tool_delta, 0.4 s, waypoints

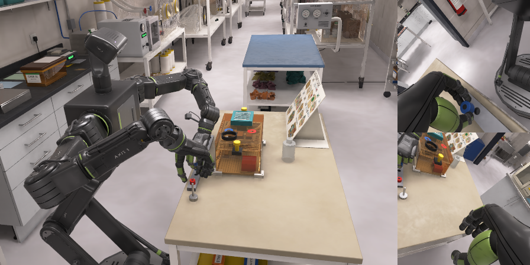R -45 553 869, -1 100 0, 78 0 62, 38, tips 15 20 124, 21 74 125, 4 73 125, -12 74 122, -28 76 109. L -51 778 1302, 0 100 0, 55 0 84, 16, tips 15 -31 124, 24 -61 125, 6 -62 125, -9 -40 57, -21 -40 52. Base. Camera 1665, -2 44 90, 100 5 0

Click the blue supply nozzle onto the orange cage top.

R501500500500500500501t500500500i500500500m500500500l500500501 L487537402500501467485t502483495i498508498m500509496r499499500l500500500 B500500500
